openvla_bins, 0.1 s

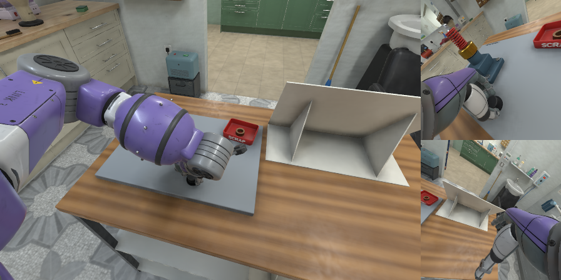R 348 17 164, 0 71 71, 52 -60 61, 96, tips 15 -12 123, 21 106 124, 4 106 125, -13 107 122. L -50 103 559, 0 71 71, 60 56 -56, 32, tips 15 -23 124, 24 -70 126, 7 -70 125, -10 -40 66. Base. Head 31 45. Camera 1308, 0 -71 -71

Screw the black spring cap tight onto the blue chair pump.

128 128 128 128 128 128 255 128 128 128 128 128 128 128 128 128 128 128 128 128 128 128 128 128 128 62 128 127 128 128 130 128 128 130 128 128 128 128 128 128 128 128 128
